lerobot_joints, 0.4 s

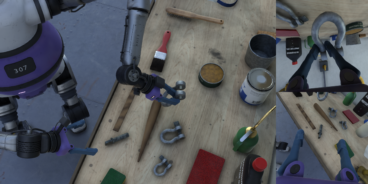R joints 82 7 -73 62 -67 58 -46, 589 125 132, 0 83 -56, 100 0 0, 100. L joints -47 138 30 101 63 -76 -55, 575 472 123, 41 69 -59, -89 43 -12, 16. Torso joints 198. Camera 1089 51 1273, -45 23 -86, 43 90 2
{"right_j1.pos": 82.3, "right_j2.pos": 7.4, "right_j3.pos": -72.8, "right_j4.pos": 61.6, "right_j5.pos": -67.3, "right_j6.pos": 57.5, "right_j7.pos": -46.4, "right_grip.pos": 100, "left_j1.pos": -46.7, "left_j2.pos": 137.7, "left_j3.pos": 30.2, "left_j4.pos": 101.3, "left_j5.pos": 62.8, "left_j6.pos": -75.9, "left_j7.pos": -55.2, "left_grip.pos": 16, "t1.pos": 198.3}

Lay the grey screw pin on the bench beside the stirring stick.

{"right_j1.pos": 82.4, "right_j2.pos": 7.5, "right_j3.pos": -72.7, "right_j4.pos": 61.8, "right_j5.pos": -67.3, "right_j6.pos": 57.5, "right_j7.pos": -46.4, "right_grip.pos": 100, "left_j1.pos": -52.8, "left_j2.pos": 141.0, "left_j3.pos": 32.5, "left_j4.pos": 96.6, "left_j5.pos": 61.2, "left_j6.pos": -83.3, "left_j7.pos": -70.0, "left_grip.pos": 0, "t1.pos": 197.7}
